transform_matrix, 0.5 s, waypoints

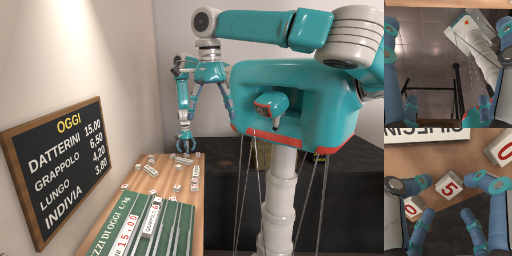R 60 -555 43, 0 1 -100, -52 -86 0, 52, tips 0 -33 123, 33 0 123, 0 33 123, -33 0 124. L 418 -25 432, 0 0 -100, 0 -100 0, 126, tips 0 73 123, 73 0 123, 0 -73 123, -73 0 123. Base. Camera 846 372 573, -64 -71 -31, -73 68 -4
right matrix: 0.856 -0.516 -0.005 0.060 -0.516 -0.856 0.006 -0.555 -0.007 -0.002 -1.000 0.043; gripper: 0.052; thumb: 0.000 -0.033 0.123; index: 0.033 0.000 0.123; middle: 0.000 0.033 0.123; ring: -0.033 0.000 0.124
left matrix: 1.000 0.002 -0.002 0.418 0.002 -1.000 -0.001 -0.025 -0.002 0.001 -1.000 0.432; gripper: 0.126; thumb: 0.000 0.073 0.123; index: 0.073 0.000 0.123; middle: 0.000 -0.073 0.123; ring: -0.073 0.000 0.123
base: 0.000 0.000 0.000

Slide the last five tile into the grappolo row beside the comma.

right matrix: 0.856 -0.517 -0.004 0.061 -0.517 -0.856 0.006 -0.556 -0.007 -0.003 -1.000 0.018; gripper: 0.008; thumb: 0.000 -0.014 0.123; index: 0.015 0.000 0.123; middle: 0.000 0.015 0.123; ring: -0.014 0.000 0.124
left matrix: 1.000 0.002 -0.002 0.418 0.002 -1.000 -0.001 -0.025 -0.002 0.001 -1.000 0.431
